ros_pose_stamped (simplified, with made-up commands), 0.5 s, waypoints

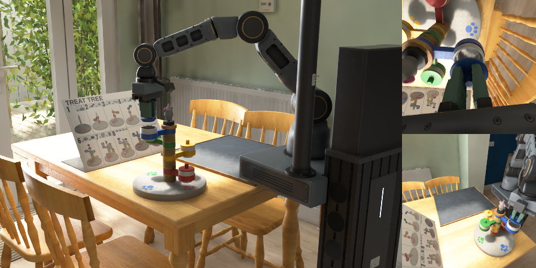R 366 428 281, -1 -1 -100, -42 91 0, 13. Base. Camera -903 1136 592, 78 -57 -25, -59 -81 0
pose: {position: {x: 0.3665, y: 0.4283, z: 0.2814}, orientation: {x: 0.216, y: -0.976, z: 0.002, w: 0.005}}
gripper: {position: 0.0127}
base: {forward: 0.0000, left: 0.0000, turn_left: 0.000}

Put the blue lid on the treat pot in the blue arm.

pose: {position: {x: 0.3661, y: 0.4280, z: 0.2685}, orientation: {x: 0.215, y: -0.977, z: 0.001, w: 0.004}}
gripper: {position: 0.0056}
base: {forward: 0.0002, left: 0.0001, turn_left: 0.000}
